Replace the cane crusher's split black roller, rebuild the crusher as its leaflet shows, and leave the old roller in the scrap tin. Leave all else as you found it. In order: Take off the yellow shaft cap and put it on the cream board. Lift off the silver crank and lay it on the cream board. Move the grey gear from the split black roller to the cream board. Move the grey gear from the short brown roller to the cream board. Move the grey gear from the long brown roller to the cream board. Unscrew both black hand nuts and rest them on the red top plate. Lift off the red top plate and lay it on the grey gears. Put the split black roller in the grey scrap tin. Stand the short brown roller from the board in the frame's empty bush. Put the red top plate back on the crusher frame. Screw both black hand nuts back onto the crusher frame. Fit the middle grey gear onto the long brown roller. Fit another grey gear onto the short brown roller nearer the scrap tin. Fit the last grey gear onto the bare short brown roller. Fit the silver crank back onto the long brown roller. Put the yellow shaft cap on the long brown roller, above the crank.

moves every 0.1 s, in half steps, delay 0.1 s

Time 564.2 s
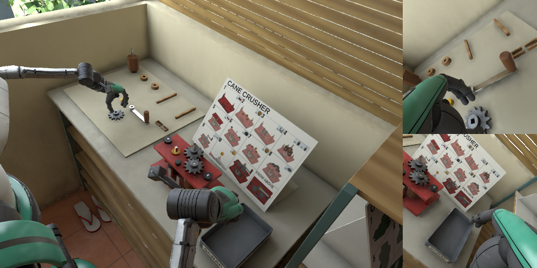C543 R519644336500600500565500576096t515488623i523606624m506606625r490540566l479539560e487622239 L431689490500600500437500423044t515482624i524424625m507423625r490460565l479460559e335632442

L574464422500512500500e542506516
L574464422500512500500
L574464422500512500500
L573464420500512500500
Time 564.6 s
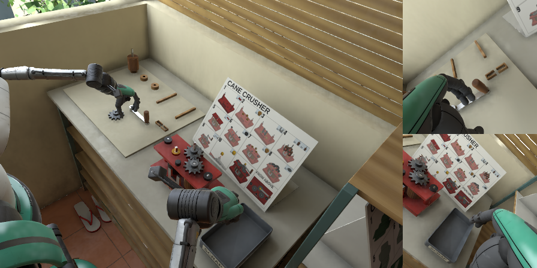C543 R519645336500600500565500576096t515488623i523606624m506606625r490540566l479539560e487622239 L447681472500600500430500429044t515482624i524424625m507423625r490460566l479461560e346634446

L571464421500512500500
L574462422500512500500
L574462422500512500500
L573464420500512500500e579498503
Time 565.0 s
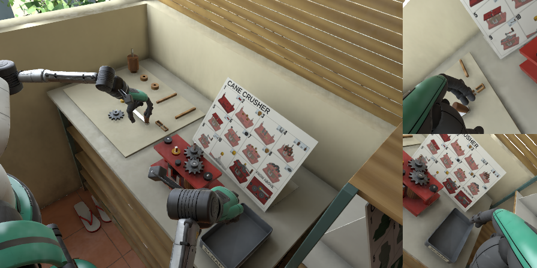C543 R519644336500600500565500576096t515488623i523606624m506606625r490540566l479539560e487622239 L460674458500600500425500434044t515482624i524424625m507423625r490460566l479461560e356636447

L571464421500512500500e581494500
L572464423500514500500e586492495
L572466423500512500500e587494490
L574464422500512500500
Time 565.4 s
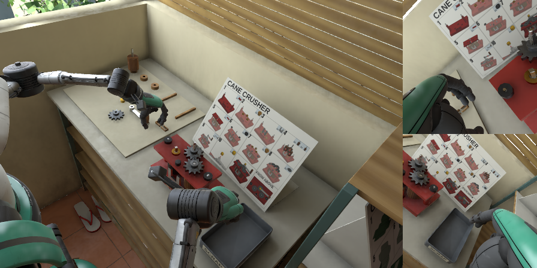C543 R519645336500600500565500576096t515488623i523606624m506606625r490540566l479539560e487622239 L475667442500600500419500441044t515482624i524424625m507423625r490460566l479461560e373636447

L573462420500512500500
L573464420500512500500
L573466420499512498500
L575472419499512498500e582480463
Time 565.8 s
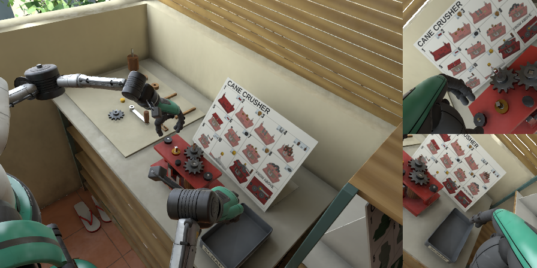C543 R519644336500600500565500576096t515488623i523606624m506606625r490540566l479539560e487622239 L492659424499600500414499449044t515482624i524424625m507423625r490460566l479461560e396633441

L575476419501512497500
L570492424502512499500
L562516433500510500500
L543538454499508498500
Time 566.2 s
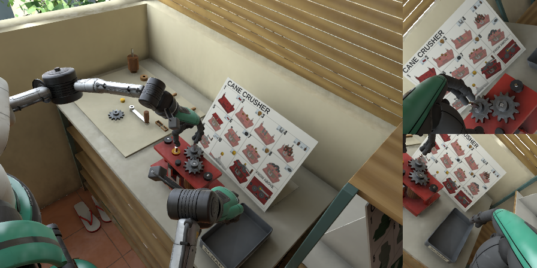C543 R519644336500600500565500576096t515488623i523606624m506606625r490540566l479539560e487622239 L505656410499600500410500456044t515482624i524424625m507423625r490460566l479461560e408630434

L520548478
L503540496
L498520501
hold
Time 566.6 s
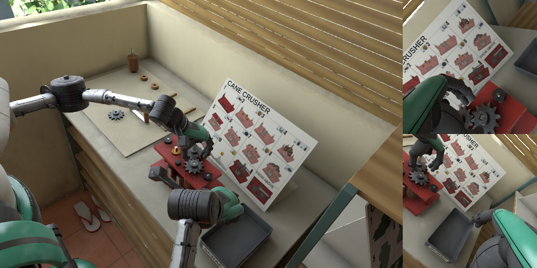C543 R519645336500600500565500576096t515488623i523606624m506606625r490540566l479539560e487622239 L511664404500600500409500459044t515482624i524424625m507423625r490460566l479461560e413634430

hold
hold
L498514501t500495500i500505500m500505500
L498530501
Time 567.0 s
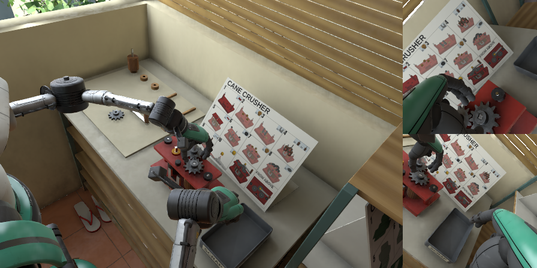C543 R519644336500600500565500576096t515488623i523606624m506606625r490540566l479539560e487622239 L511664404500600500409500459044t515482624i524424625m507423625r490460566l479461560e412634430

L498540501i500505500m500505500e495512503
L500536500t500496500i500503500m500504500
L500522500t500496500m500502500r500500499l500500499
Lt500499500m500502500r500501500l501500500
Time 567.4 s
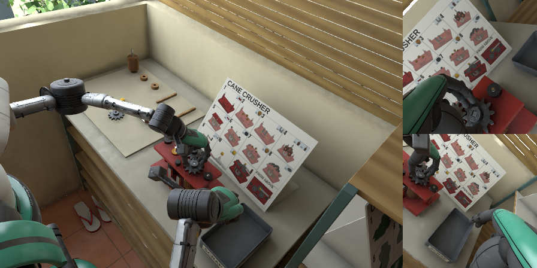C543 R519645336500600500565500576096t515488623i523606624m506606625r490540566l479539560e487622239 L511671404500600500409500459032t515477624i524430625m507429625r490460566l479461560e411637431

L497502499t500496499i500502499m500502499
Lt501488497i499507498m499506498r500500498l500499498
Lt501482495i499510498m499509497r500500497l500500497
Lt501483496r500500497l501500497
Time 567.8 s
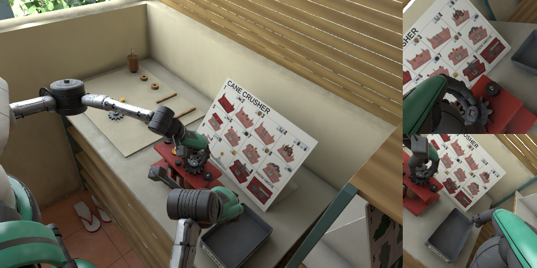C543 R519644336500600500565500576096t515488623i523606624m506606625r490540566l479539560e487622239 L510672404500600500409500459021t516470623i523435624m506434624r490460565l479461558e411637431

Lt501485495i499508498m500507498r500500497l501499497
Lt501484495i499509498m500507498r500500497l501499498
Lm500508498r500500497l500500498
Li499510498r500500497l500500498
